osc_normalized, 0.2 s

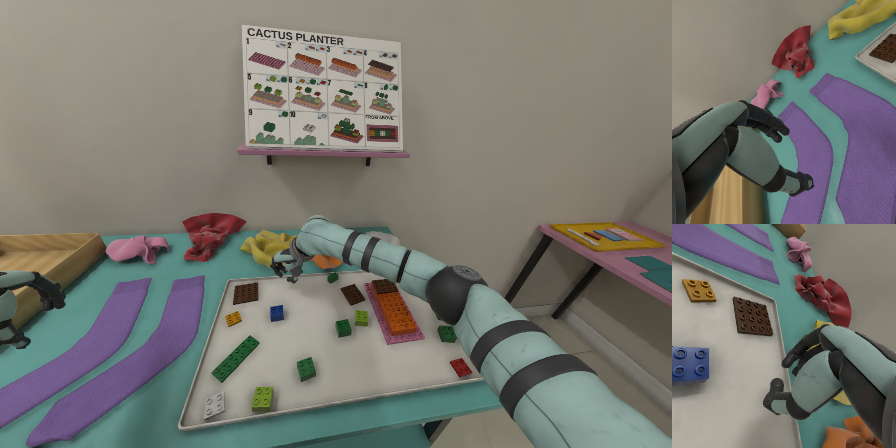R 677 -25 54, -1 0 -100, 71 70 -1, 9, tips 14 24 91, 15 54 92, 5 37 62. L 522 337 186, 0 0 -100, -100 -8 0, 53, tips 13 -6 104, 18 -72 106, 3 -72 105. Base. Head -15 18. Camera 208 -23 505, 83 -24 -51, -25 -97 6

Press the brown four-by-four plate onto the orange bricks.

[0.067, 0.314, -0.023, 0.001, -0.002, 0.040, 0.78, 0.000, 0.000, 0.000, 0.000, 0.000, 0.000, 0.000, 0.000, 0.000, 0.000, 0.000, 0.000, 0.000, 0.000, 0.000, -0.32, 0.000, 0.000, 0.000, 0.000, 0.000, 0.000, 0.000, 0.000, 0.000, 0.000, 0.000, 0.000, 0.000, 0.000]
